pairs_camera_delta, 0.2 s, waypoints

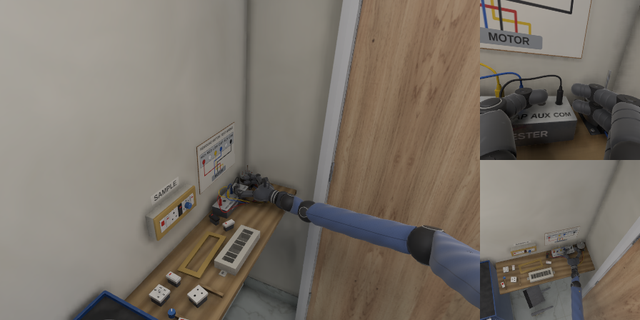R 2 108 1388, -79 -29 54, 61 -40 68, 39, tips 0 -31 159, 15 28 160, -15 32 160. Base. Camera 1663, 1 -88 -47

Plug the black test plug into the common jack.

position x=+29 y=-3 z=-22 rotation rx=-3.1 ry=+1.8 rz=-3.5 grip=+27 thumb thumb_x=+0 thumb_y=-15 thumb_z=+8 index index_x=+0 index_y=+13 index_z=+9 middle middle_x=+0 middle_y=+9 middle_z=+8 | base forward=+0 left=+0 turn_left=+0.0
